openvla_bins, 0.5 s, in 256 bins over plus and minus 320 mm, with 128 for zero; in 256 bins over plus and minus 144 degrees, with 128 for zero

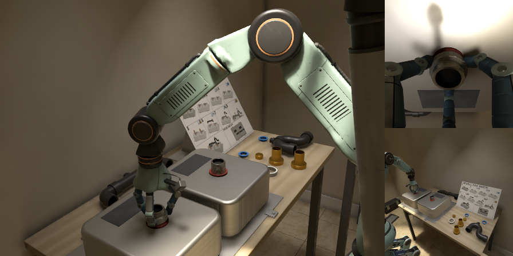R -95 223 962, 4 92 39, -91 19 -36, 49, tips 0 -33 145, 28 16 145, -27 16 145. Base. Camera 725, -5 -92 -39

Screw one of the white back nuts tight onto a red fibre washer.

128 128 128 130 180 150 62 128 128 128 128 128 128 128 128 128 128 128 128
